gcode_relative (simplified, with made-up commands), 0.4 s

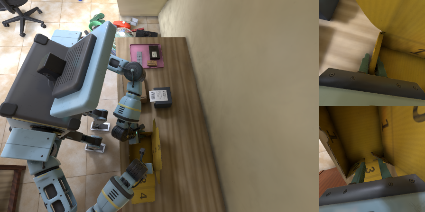R 499 -284 72, 17 4 -99, 96 21 17, 37. L 471 -85 23, 53 22 -82, 27 -96 -8, 17. Base. Camera 467 -295 1022, 8 38 -92, 99 9 12

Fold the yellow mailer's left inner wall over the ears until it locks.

T1 G91 G1 X4.3 Y-23.5 Z31.9 A-1.9 B9.0 C-13.1 S38.2
T2 G91 G1 X9.4 Y-1.6 Z2.6 A-3.9 B-0.8 C-4.5 S8.2
M100 (base) -0.1 0.1 0.0
